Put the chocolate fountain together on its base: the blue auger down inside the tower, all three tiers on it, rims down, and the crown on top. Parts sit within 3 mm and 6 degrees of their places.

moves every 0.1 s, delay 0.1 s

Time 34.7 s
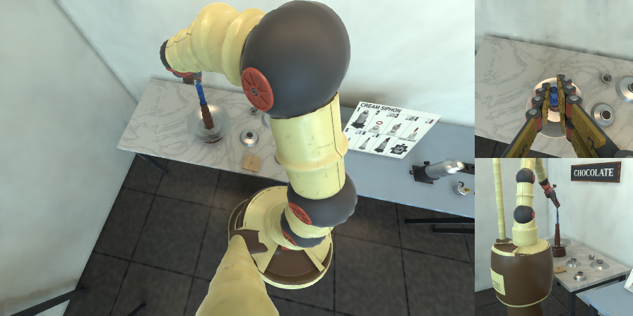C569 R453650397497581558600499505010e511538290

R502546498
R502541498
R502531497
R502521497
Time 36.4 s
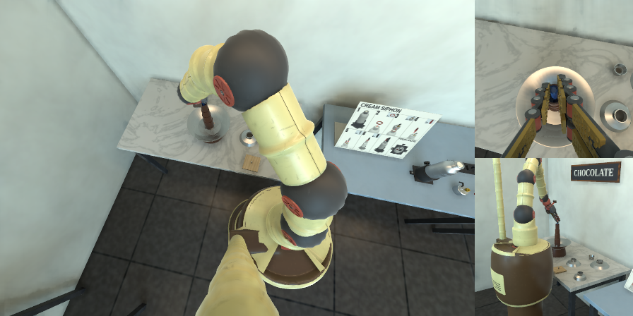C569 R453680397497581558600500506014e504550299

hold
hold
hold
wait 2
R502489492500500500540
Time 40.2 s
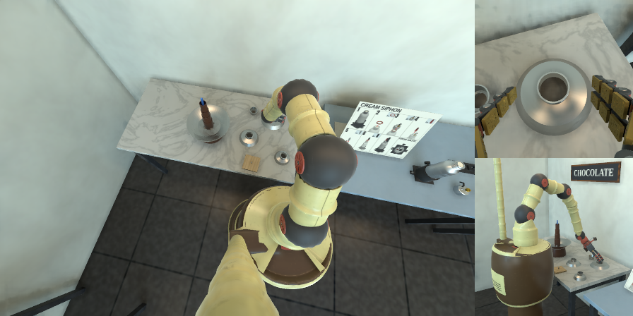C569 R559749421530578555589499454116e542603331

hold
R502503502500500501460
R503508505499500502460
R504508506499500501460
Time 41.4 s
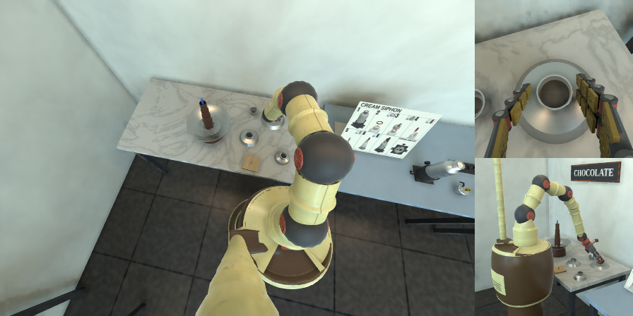C569 R560753423528579554589500454068e543607334

R500498499500500500460
R500499499500500500490
R501499499500500500490
R501499499500500500490
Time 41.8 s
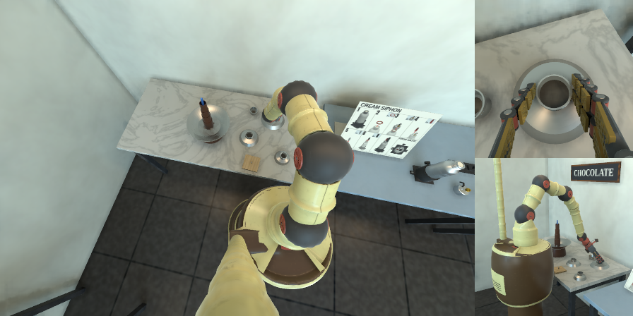C569 R560753424528579554588500453059e543607334

hold
hold
R499487498
R496474497500499500500
R487460496501497500500
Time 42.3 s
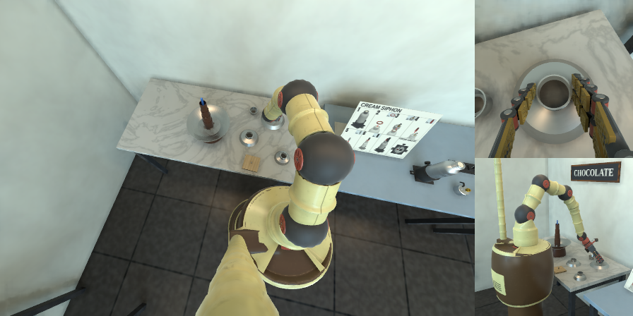C569 R560750423528579554589500454058e543606333

R477455492500496500500
R470453490500496500500
R467455490500495500500
R465456489500494500500
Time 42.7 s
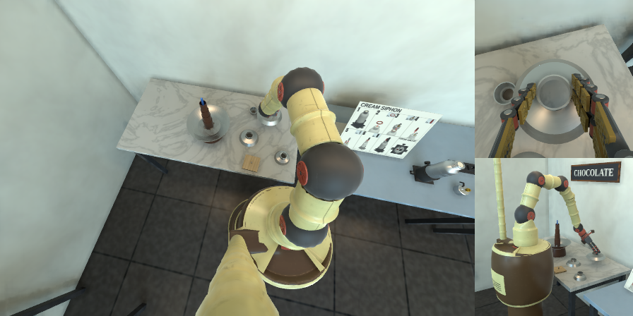C569 R549732420525579556591500459058e539590327

R465456489500494500500
R465456489500494500500
R465457488500493500500
R465456488500493500500
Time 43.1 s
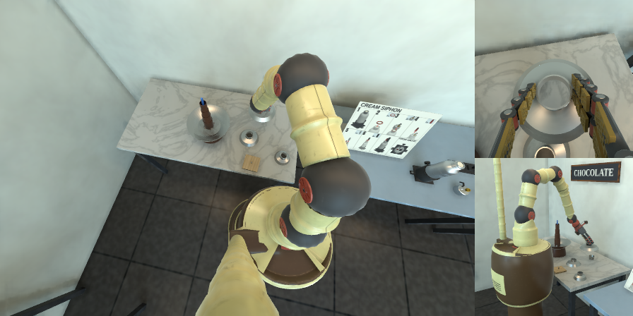C569 R534714415520579558595500468058e533574319

R464456488500494501500
R464457489500494501500
R464457489500493500500
R463457489500493500500
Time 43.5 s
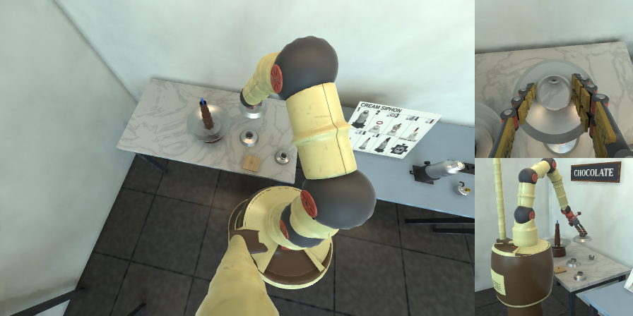C569 R518696410514579560597500477058e528559310

R463457488500493500500
R463458488500493501500
R462458489500492501500
R461459489500492500500
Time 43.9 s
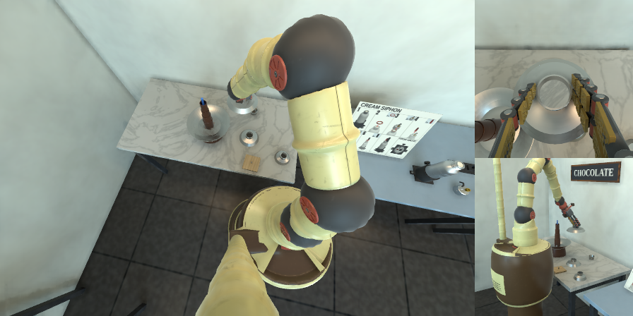C569 R502679405508579561599500487058e525546300

R459461489500492500500
R457464489500492501500
R455466489500492501500
R452471489500491500500
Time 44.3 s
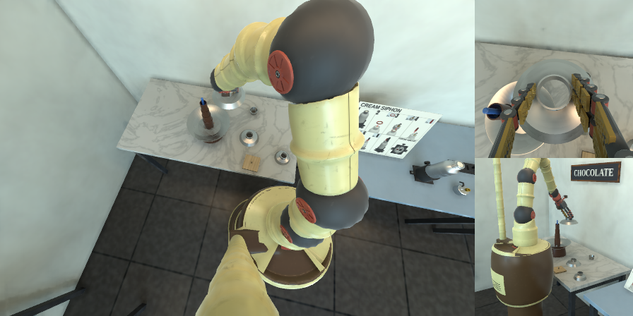C569 R484664401501579561600500499058e522538292

R450479489500491500500
R450491492500491501500
R453502493500492501500
R463514495500494501500
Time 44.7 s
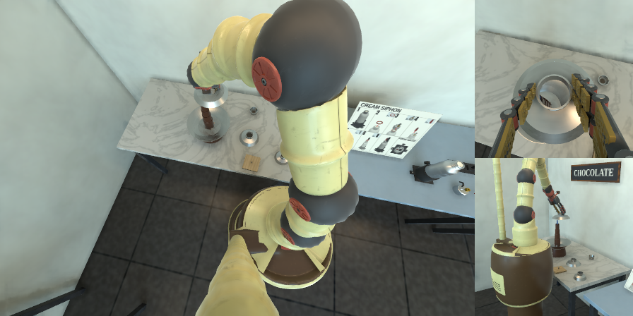C569 R463658397493579560599500511058e517536289

R474521497501495501500
R488528498
R498532497
R502528498
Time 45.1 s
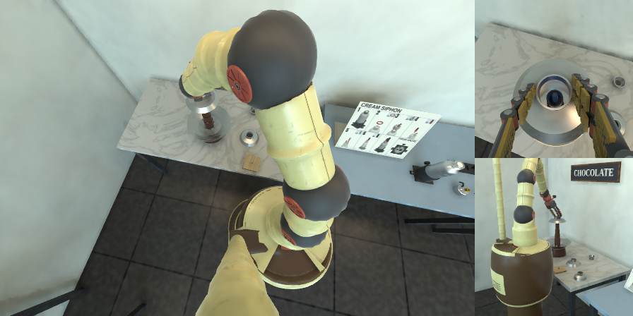C569 R453669396490579560599500517058e510541294

R502519498
R502508498
hold
hold
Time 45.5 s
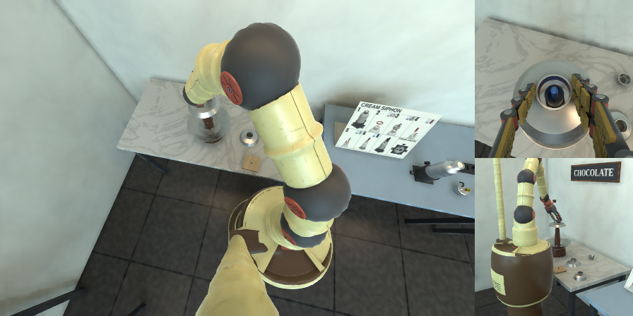C569 R453677396489579561599500517058e507546297

hold
R501505500
R501513501
R501522500
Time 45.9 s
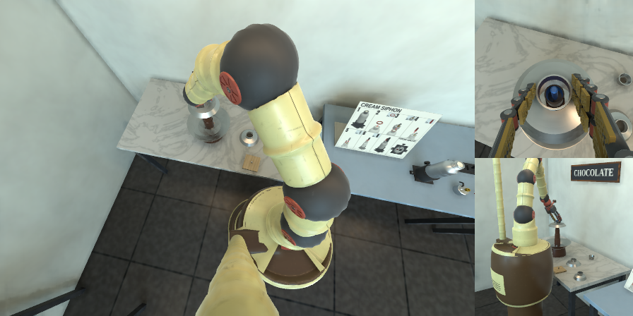C569 R453679397489579560599500517058e507547298

R501529499
R502536498
R502539498
R502535497
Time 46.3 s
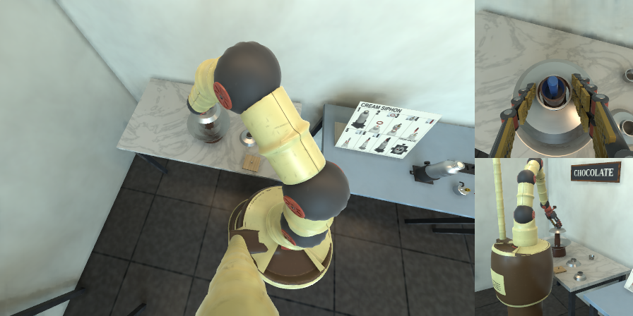C569 R453693397490579560599500517058e503556302

R502527497
R501518498
R501512498
R501513498
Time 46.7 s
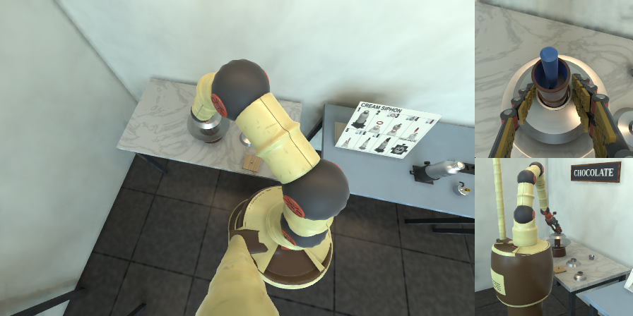C569 R453705397489579561599500517058e501566305

R502517498500500500500
R502519499
R501517499
R501513498
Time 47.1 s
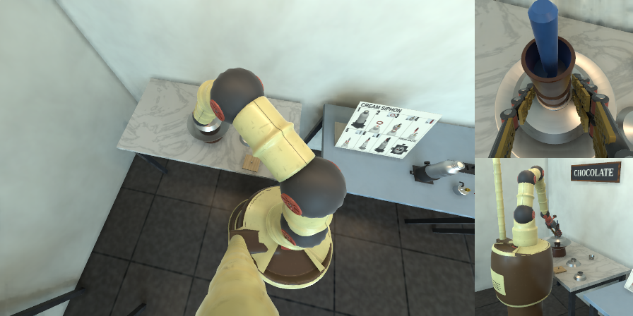C569 R453714397490579560599500517058e499572307

R501507498
R502502498
hold
hold
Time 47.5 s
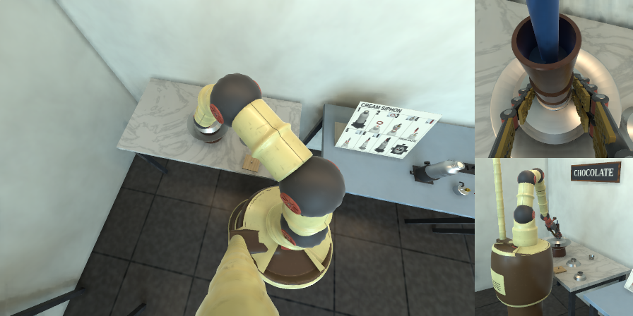C569 R453717396489579560599500517058e499576308

hold
R501499499500500500521
hold
hold
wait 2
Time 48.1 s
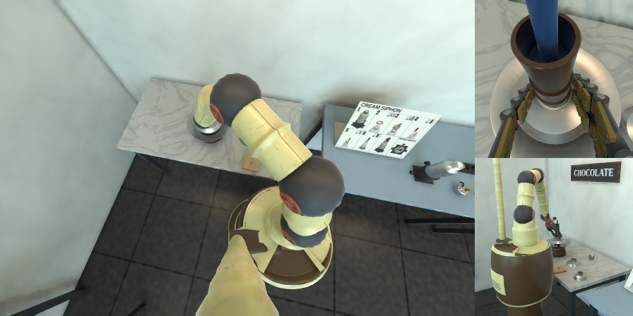C569 R453717397490579560599500517062e498576308

hold
hold
hold
hold
hold
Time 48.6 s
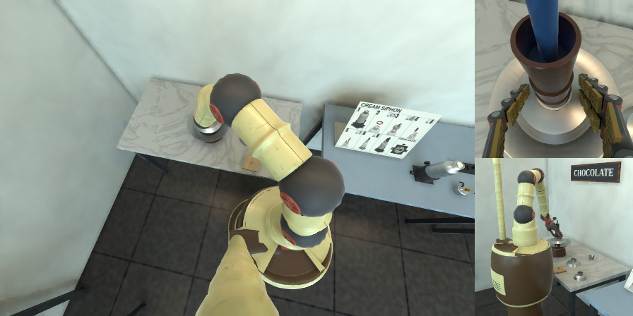C569 R453717396490579560599500517080e498576308

R502490492
R505481485500500500536
R510477480
R518481476500501500500
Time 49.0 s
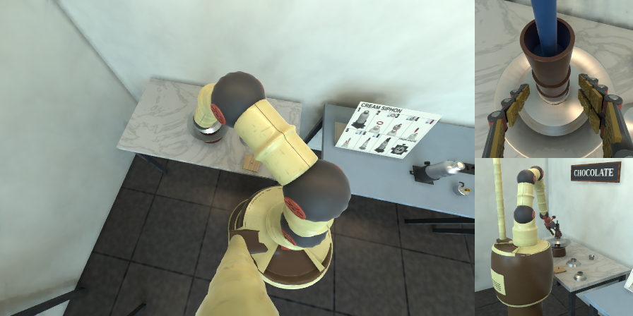C569 R455713392490579560599500517080e500572305

R529488475500502500500e513485487
R540495475499504500500
R547503478499506500500
R550508482499507500500
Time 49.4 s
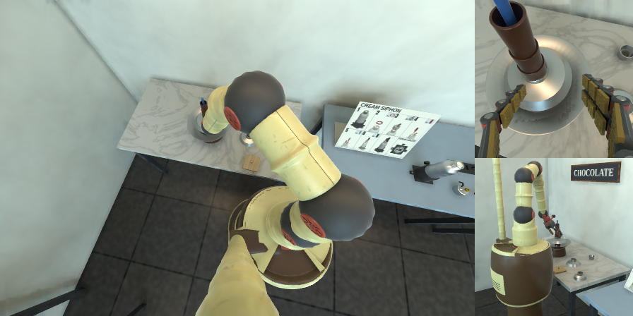C569 R470709382492579561599501512099e509565297

R551514486499508499500
R549517489500508499500
R548522492500508499500
R548525494500509499500
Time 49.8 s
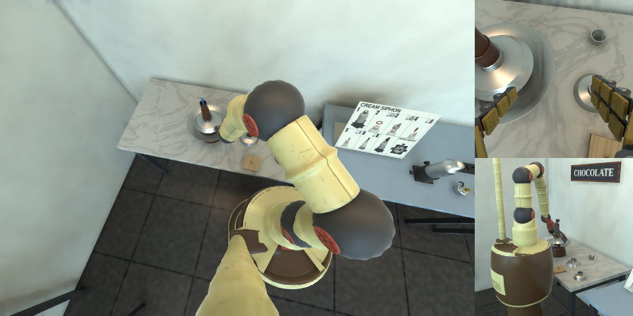C569 R489716377499580560600500502116e515567295

R545528496499509500500
R543532498499509500500
R538535502500509499500
R533539506500508499500
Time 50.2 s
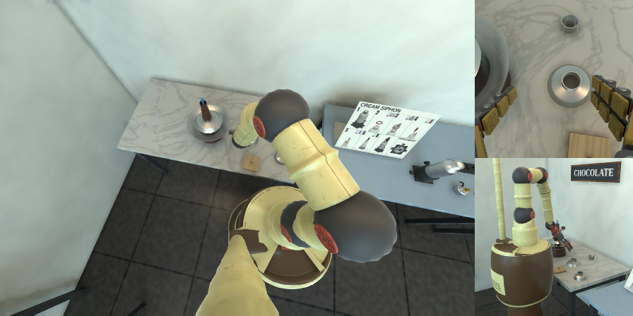C569 R507730377506581559599500489116e521576298

R524538511500506500500
R517535514501504500500
R510525513501502500500
R504516510
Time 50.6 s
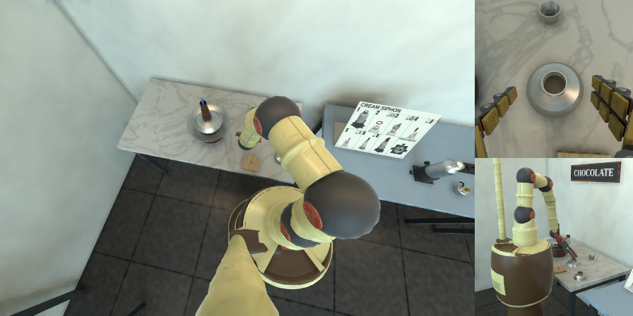C569 R517747382511581558598500481116e522591307

R501505506
hold
R501498499
hold
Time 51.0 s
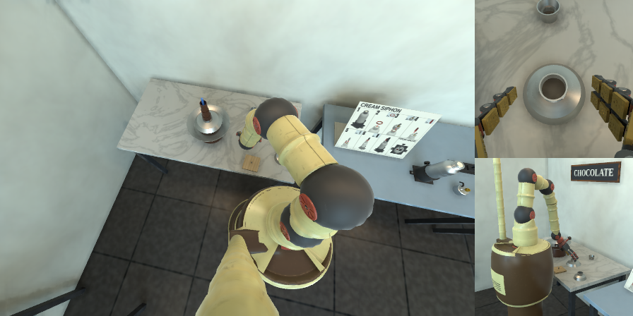C569 R517749384511580558598500481116e523596309

hold
hold
R500498500
hold
hold
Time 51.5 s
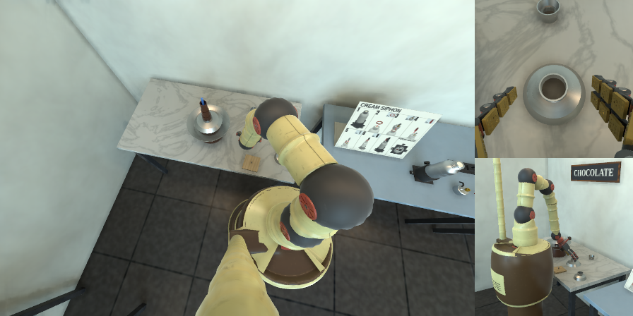C569 R517749384511580558598500481116e523596310

hold
R501503502500500500460
R501507505500500499460
R502508506500500499460
R502505504500500500500
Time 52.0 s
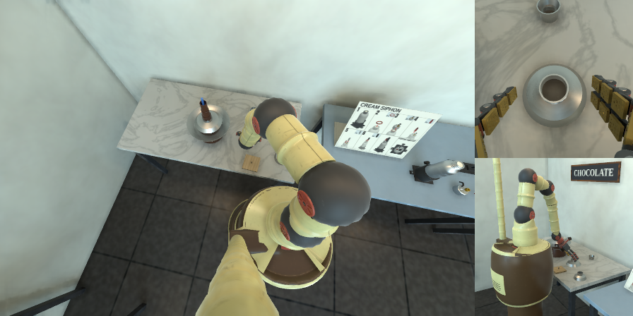C569 R517751386512580558598500480116e522598312

R501501501500500501460
R501499499500500500460
R501498499501500500460
R501499499500500500460
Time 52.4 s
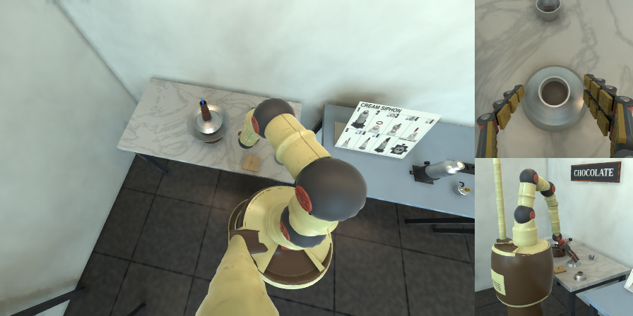C569 R517753387512581558598499480091e522599312

R501498499500500500460
R501498499500500500460
R501498499500500500460
R501498499500500500460
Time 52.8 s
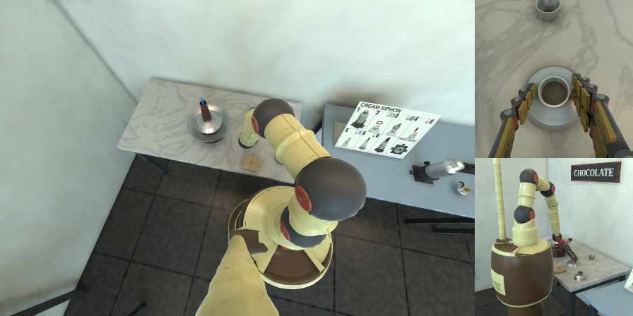C569 R517753387512580558598499480054e522599312

R501499499500500500490
R501499499500500500490
R501499499500500500490
hold
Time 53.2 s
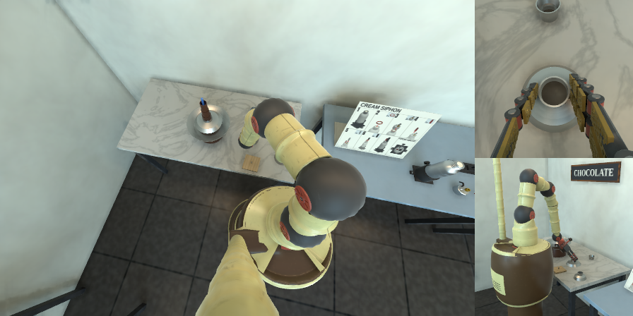C569 R517753387512580558598499480051e522599313

hold
R500487499
R499474499
R494459501501499500500
R490450500501498500500
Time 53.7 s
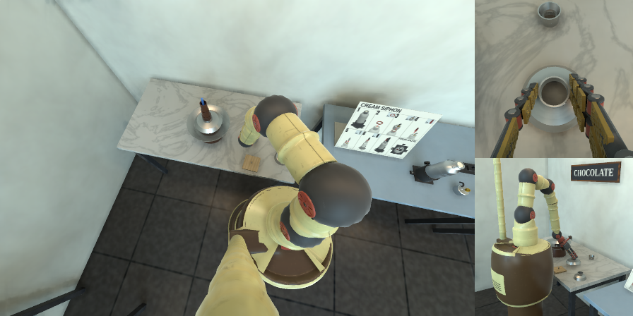C569 R517747386512581558598499481051e522595310

R487445501500497500500
R486445502500497500500
R484446502500497500500
R482446502500497500500
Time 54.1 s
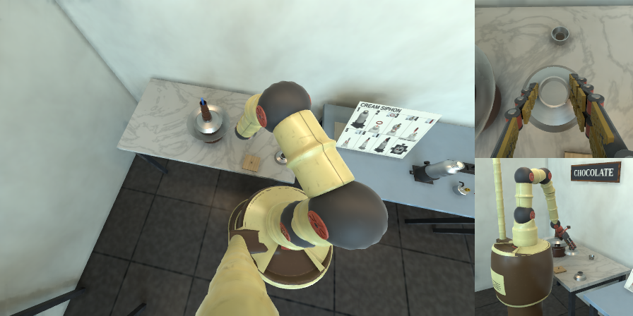C569 R511724387509580559599499485051e523577304

R481445502500496500500
R480446502500496500500
R479447502500496501500
R478448502500496500500
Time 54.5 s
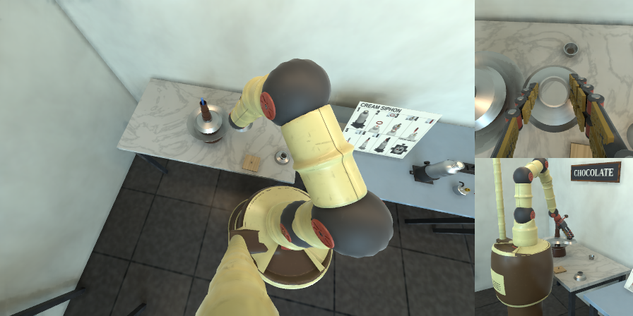C569 R501699388505580559600500491051e523555296

R476448503500496500500
R474449504500495500500
R472451504500495500500
R470452504500495500500
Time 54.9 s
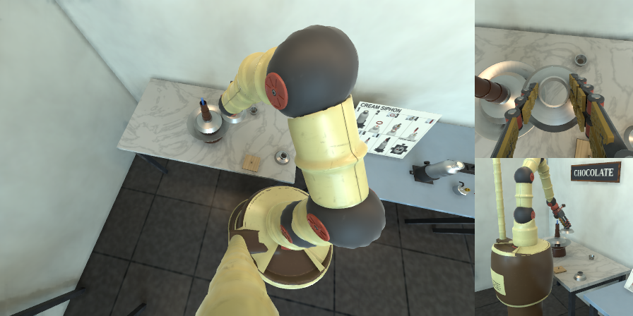C569 R491681389502580559600499498051e522544292

R466455505500494501500
R462459506501493501500
R457466508501493500500
R454473509500493500500
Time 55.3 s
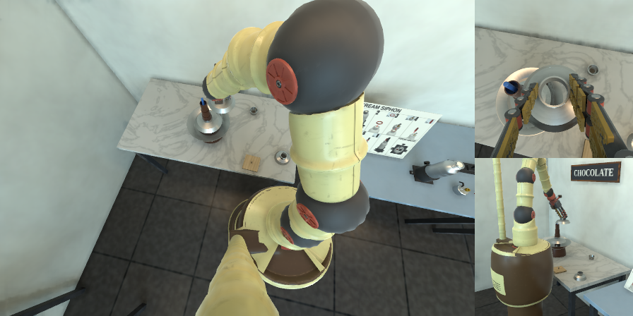C569 R476663391497580559600499506051e521535287

R455487510500494501500
R459499510501494501500
R469511508501495501500
R480518505
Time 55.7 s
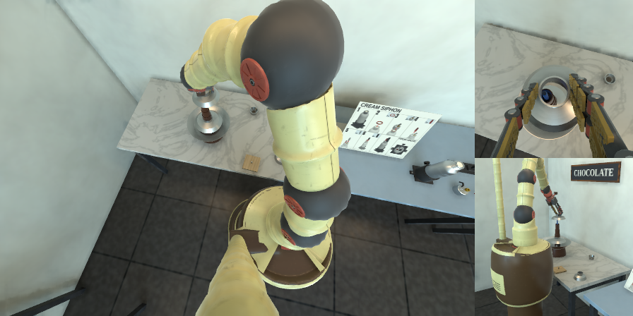C569 R457660396492581559599499515051e514537290

R492527501
R499531499
R503528498
R502519498
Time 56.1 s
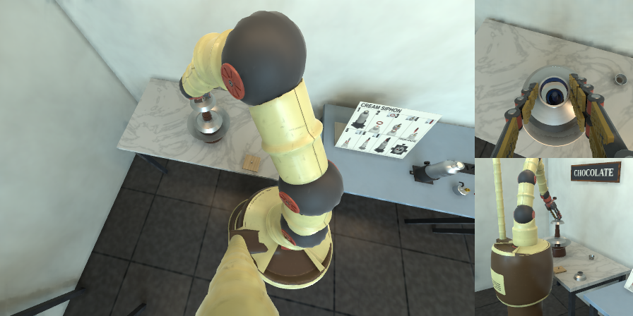C569 R453673397491580559599499516051e508543296

R502509497
hold
hold
hold
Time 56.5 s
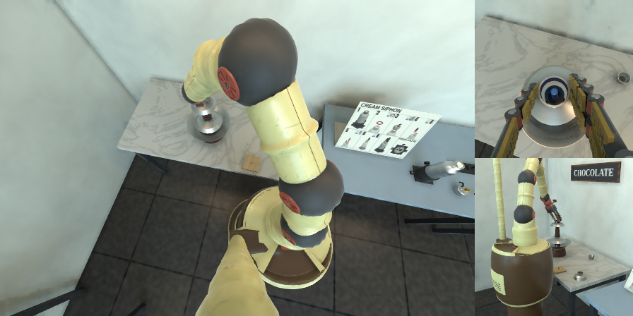C569 R453677397491580559599500516051e506546298

hold
hold
R502498499
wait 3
R501504498
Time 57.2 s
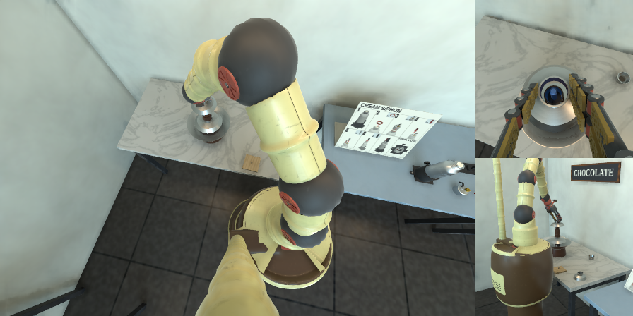C569 R453677397491580559599500516051e506546298

R500511497
R501521497
R501526498
R502526499
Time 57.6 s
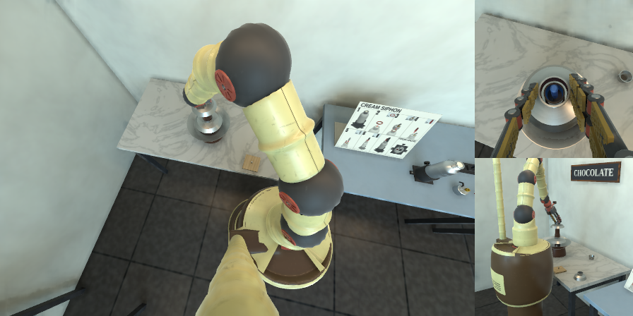C569 R453683396491580559599500516051e504549300

R502522498
R502516497
R501512498
R501512499
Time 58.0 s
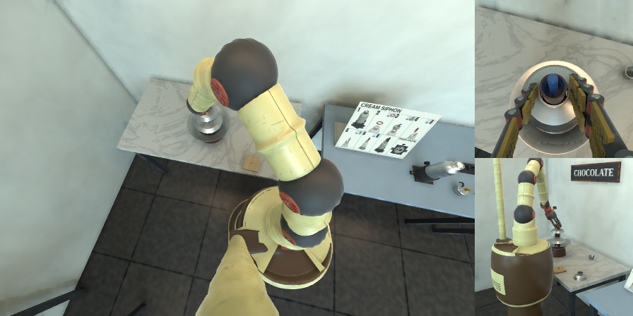C569 R453693396491580559599500516051e502556303

R502516498
R502517498
R502516498
R501511498
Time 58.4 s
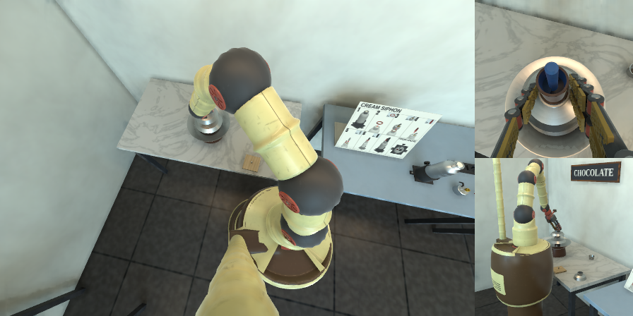C569 R453701396491580559599500516051e500562306

R501507498
hold
hold
R502499499
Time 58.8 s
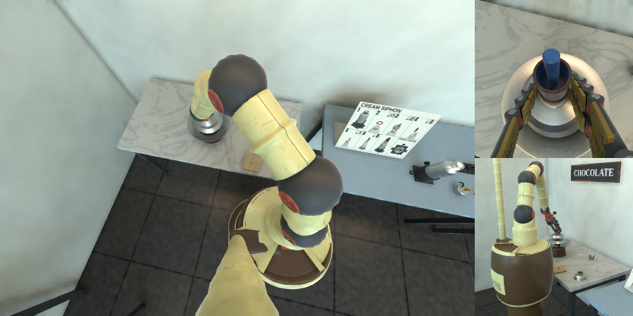C569 R453705396491580559599500516051e499565306

hold
R502499499500499500521
hold
hold
hold
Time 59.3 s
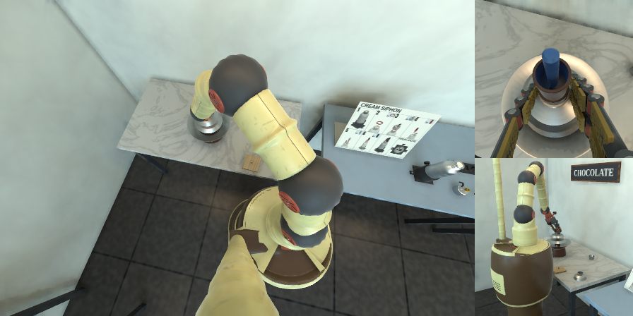C569 R453705396490580559599500517051e500565307

hold
hold
hold
hold
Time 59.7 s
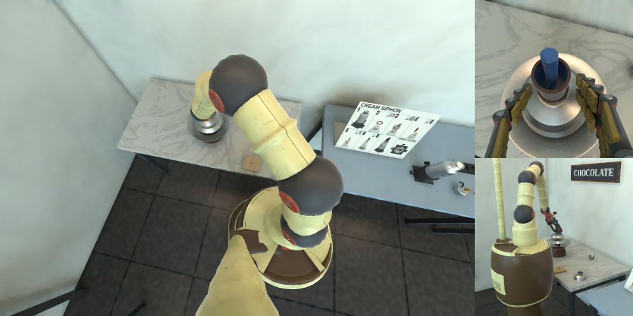C569 R453705396490580559599500517072e500565307

hold
hold
R502489492
R504481484500500500540
R510479478500500500540
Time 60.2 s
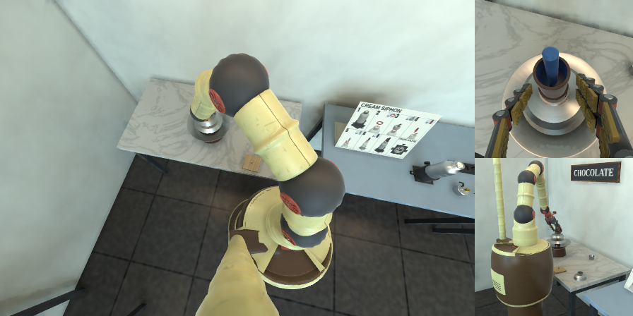C569 R454703394490580559599500517072e500564305

R518485475500501500540
R528493472500502500540
R538501469500503500540e515493486
R545508469499504500537
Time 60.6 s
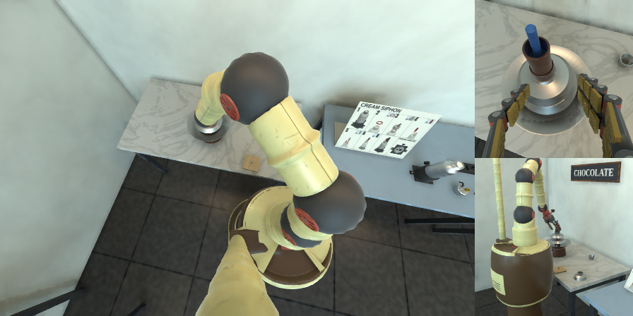C569 R462698383491580559599500515083e506556297

R547512472499505500500
R548514475500506499500
R549516476500507499500
R549516477499508500500
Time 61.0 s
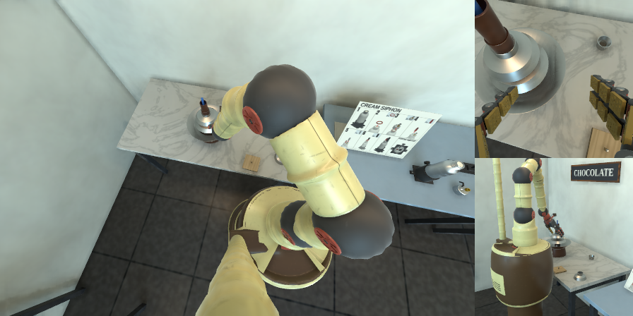C569 R482703372496580559600500508116e515556291

R549517479499509500500
R550518481500509499500
R550519482500510499500
R550519483500511499500
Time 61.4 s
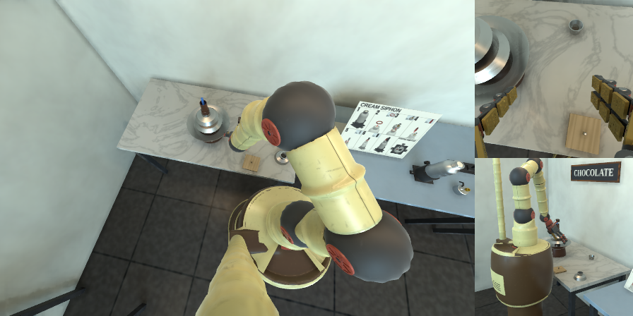C569 R503712364503581559600500495116e522560287

R550519483500511499500
R550519484500512500500
R550519484500512500500
R550520484500513499500
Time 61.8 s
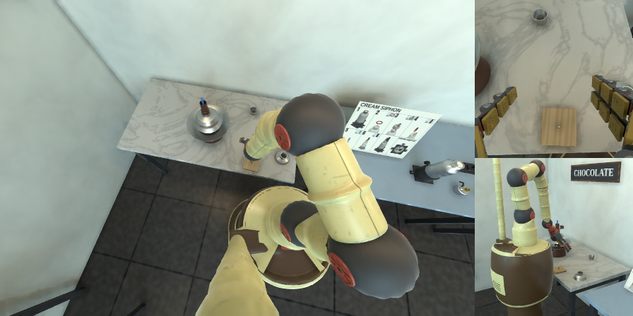C569 R524721357512581557598501478116e529565286

R550521485500514499500
R550522485499514499500
R550523485500514499500e512518523
R549524486500514499500e511520533
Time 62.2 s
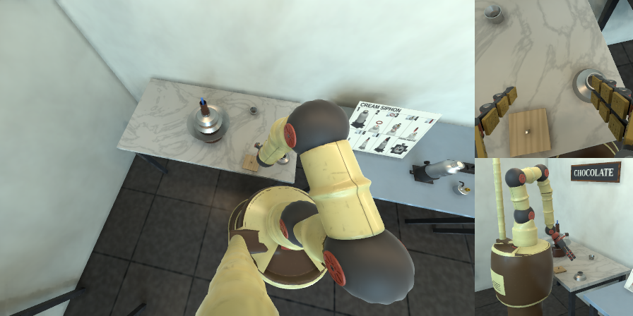C569 R546731351523582553592500460116e535572289

R547526487500514499500e514522535
R541527492500513499500e515525533
R534526496500510499500e514526532
R522521501500506499500
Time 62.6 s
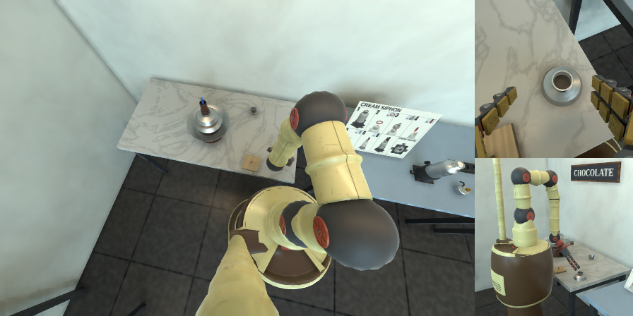C569 R564742347532582548582500443116e542581302

R512515505
R505507505
hold
hold
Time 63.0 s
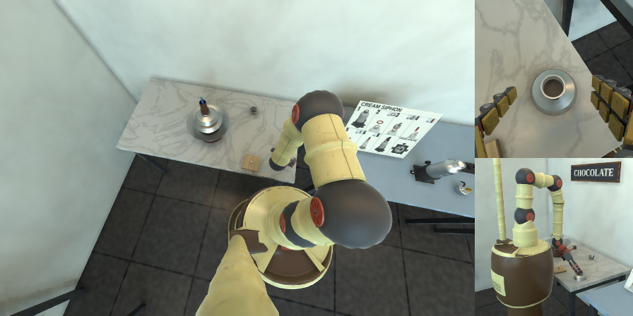C569 R569748348535582546580500441116e545588308

hold
hold
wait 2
R500499500
hold
